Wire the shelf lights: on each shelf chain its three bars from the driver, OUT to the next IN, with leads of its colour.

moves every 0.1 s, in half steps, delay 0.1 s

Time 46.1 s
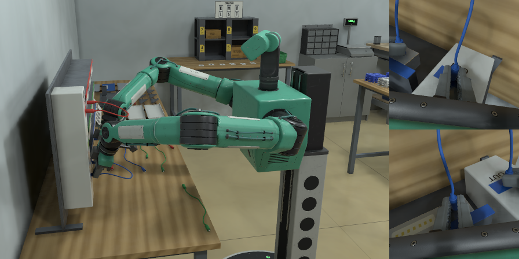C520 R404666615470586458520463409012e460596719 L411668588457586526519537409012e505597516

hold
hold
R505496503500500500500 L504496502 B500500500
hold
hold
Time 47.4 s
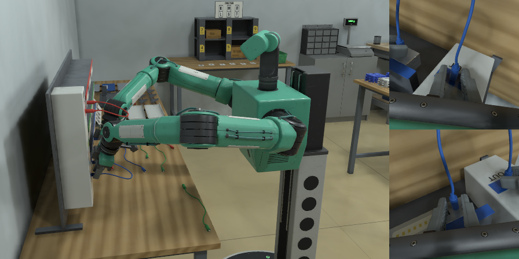C520 R405666615469585458520463409024e460596720 L412668588456586526519537409024e505597515

R525486514502500501500 L528486497500498500500
R531480519502504501500 L537480495500494500500
R545482527503512499500 L553482489498486499500
R556490537504520500500 L572488483494478499500
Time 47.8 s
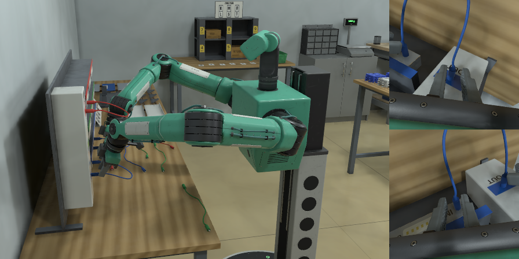C520 R410663618468586460518464409024e462593723 L418665587455586524522537410024e509594512

R569502545508532502500 L588498477492466498500e535456487
R578512550510540502500 L600510469491456496500e532456493
R582520547511546501500 L605518465492450494500e527466495
R583526545512548499500e508466473 L605524463492448494500e519476498
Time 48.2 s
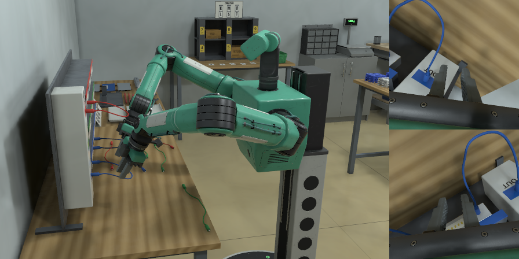C520 R428665629458588477490470405024e467581726 L441666580453588503551530419024e518583508

R582530542512548497500e504472462 L605530463491448491500e511482501
R583532540512550497500e499482455 L607532464492446490500e505488504
R584534537511550496500e493490448 L607534468492446490500e497494507
R584534532510548493500e490496445 L606534472493448490500e491498509
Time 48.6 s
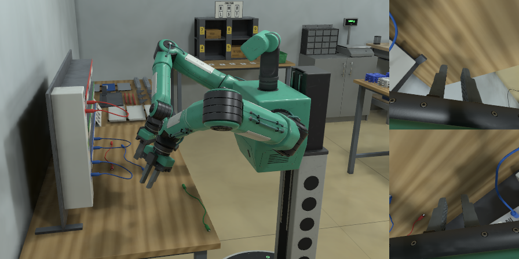C520 R444671637455589498459478411024e468577719 L461672573460590482577523441024e521580508

R587538527510548493500e488504440 L605536474494446489500e486516502
R588540523510550493500e486512436 L604540475495446487500e482542492
R588540519509550491500e486518436 L601542481498446486500
R586542514507548490500 L599542486498446486500
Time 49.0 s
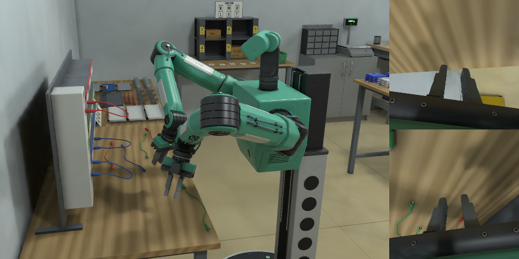C520 R463680642464591520429486431024e466577707 L484680567478591466596514475024e519584508

R584544508506548492500 L595546491497448488500
R585548506504548491500 L590550496499448488500
R575548504504544491500 L580550498501452487500
R561544502504538491500e486540463 L564544499502458490500e497564479
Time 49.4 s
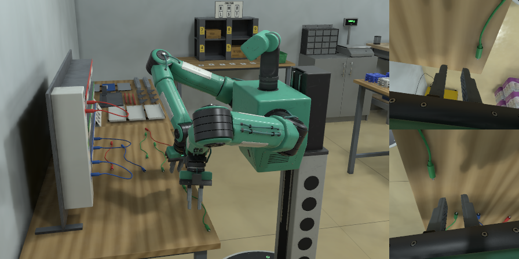C520 R481690644480592534408495461024e462584694 L504691565501592460599505514024e514592508

R542536500502528492500 L544534500503470495500e502562477
R527524499500518496500 L529524500502480496500
R514512502 L514512502
hold
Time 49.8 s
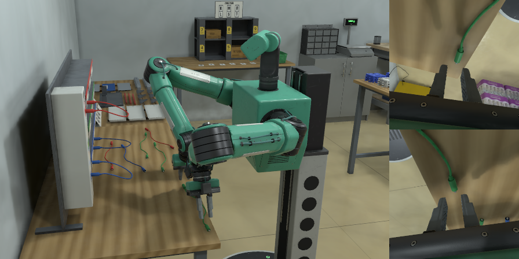C520 R489698644492592539402500479024e460592687 L512698565513592463594501534024e514603504

L501498503501500498500
hold
hold
hold
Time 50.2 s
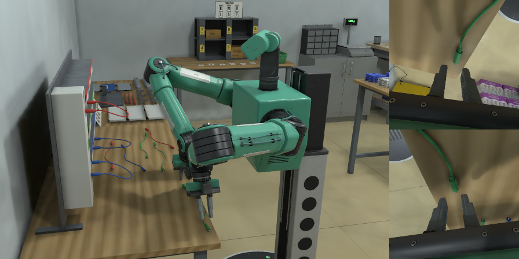C520 R489698644492592539402500479024e460592687 L512698565514592463594500534024e514603503

hold
hold
R501500503 L501500503
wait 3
R501508503500498500500 L504508502497502501500
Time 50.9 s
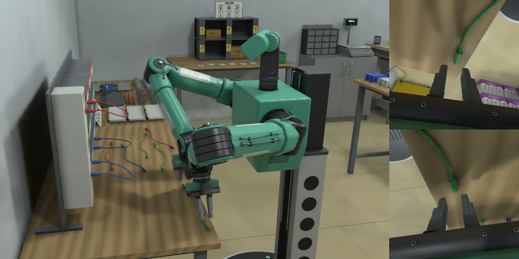C520 R489698644492592539402500479024e460592688 L512698565514592463594500534024e514603504

R500518500502494501500 L506520501497506501500
R498530499502492501500 L507532499498508499500
R498534499502492501500 L508536497498508499500e491540500
R500532500 L507534499e495546496
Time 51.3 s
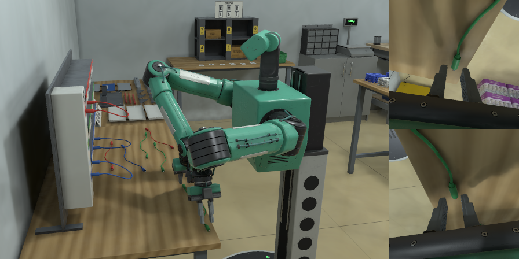C520 R489703644490591539403500474024e459595685 L513704564512591461595500530024e512606505

R502524501 L504526502e498538495
R502514501 L502516501e501526498
R502508501 L502506501
R501504503 L502504501
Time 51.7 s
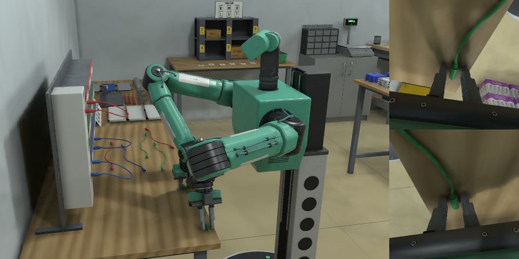C520 R489708643489591540404500473023e458599682 L514708564512591461596500529023e511614504

hold
R501504503498500499477 L502506501500500500477
hold
hold
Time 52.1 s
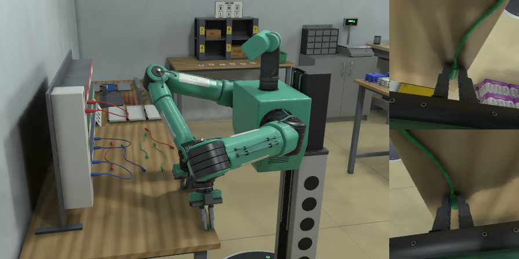C520 R489708644489591539404500473012e458599683 L515708565512591461596499529012e511614504

hold
hold
hold
R499500502 L496500498
R499494502 L496494500
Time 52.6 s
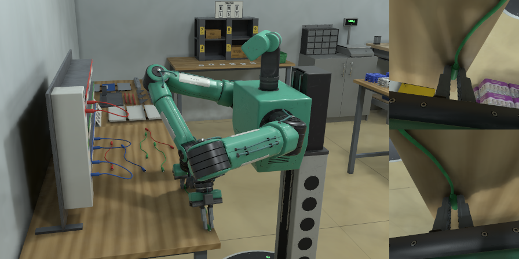C520 R489708644489591539404500473012e458599683 L514708565512591461596499529011e511614504

R493480501499496502500 L493480501498506504500
R484466501497490505500 L486464502497512505500
R469454501497482512500 L469452501498522510500
R452446500495472515500 L449444501496530514500
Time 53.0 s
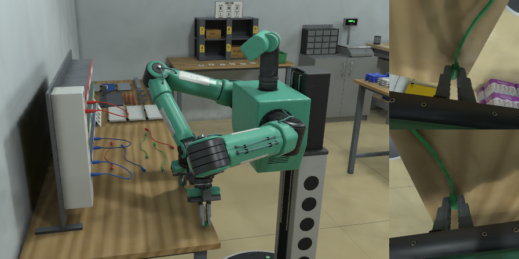C520 R486703643485592537405497468012e459596685 L511703564507591460597503522011e512611504

R435440498492464516500 L431440501496538518500
R423438500489460519500e519438553 L417436503498546523500e521446497
R419438498486456520500e521442565 L410436504500548524500e531448490
R421440494487456518500e520456575 L408438508502548525500e536460484
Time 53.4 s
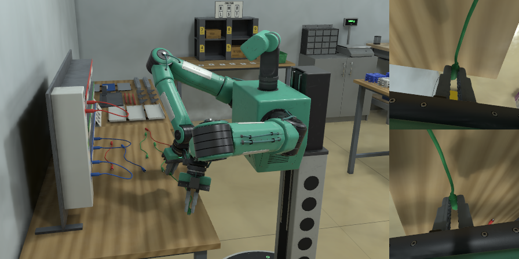C520 R468688643461590521422480441012e464580697 L492689564477589462597519487011e516598503

R421440490485456517500e520468584 L406438514504550524500e542472475
R422442488482456516500e522476592 L408440517507548523500e546482473
R421440485481456513500e516504609 L405440520510548522500e547488471
R422442482481458513500e509530614 L406440523510548522500e544496472
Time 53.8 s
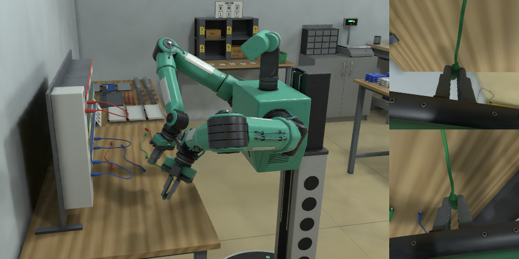C520 R453677640449586497446465424012e468574712 L473677567454586477584535459011e524593499

R422442479480458510500 L404440526512548521500e539500474
R425442476478456510500 L405442529516548518500e530506479
R427440473477454507500 L404440531518550517500e520506485
R428442471478456505500e509542566 L406440531519550516500
